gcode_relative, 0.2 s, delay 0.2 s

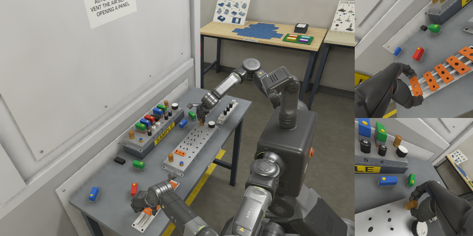R 507 -160 66, 1 1 -100, 70 -72 0, 15, tips 6 32 123, 24 58 124, 7 64 125, -10 42 56, -22 42 51. L 431 457 43, 0 -1 -100, -100 -1 0, 54, tips 16 -12 124, 24 -81 125, 6 -81 125, -10 -43 56, -22 -42 50. Base. Camera -55 893 970, 46 -66 -60, -84 -53 -6

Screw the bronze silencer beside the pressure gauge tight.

T1 G91 G1 X-0.4 Y0.3 Z0.0 A0.1 B-0.1 C-3.3 S0.0
T1 M100 (thumb) 1.9 0.2 -0.3
T2 G91 G1 X0.0 Y0.0 Z0.0 A0.0 B0.0 C0.0 S38.5
